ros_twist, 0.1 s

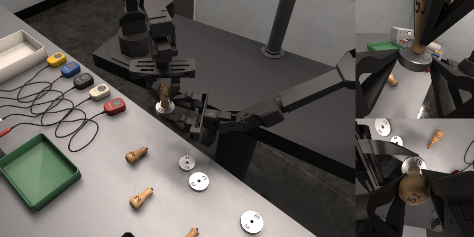R 370 -118 217, 1 1 -100, 55 -84 0, 25. L 371 -114 176, 34 -94 -1, -94 -34 0, 51. Camera 796 194 756, -54 -35 -76, -53 85 -1

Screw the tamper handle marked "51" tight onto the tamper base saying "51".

right_twist: {linear: {x: -0.004, y: 0.003, z: -0.001}, angular: {x: 0.03, y: 0.02, z: -1.83}}
right_gripper: {position: 0.015}
left_twist: {linear: {x: 0.000, y: 0.000, z: 0.000}, angular: {x: 0.00, y: 0.00, z: 0.00}}
left_gripper: {position: 0.040}
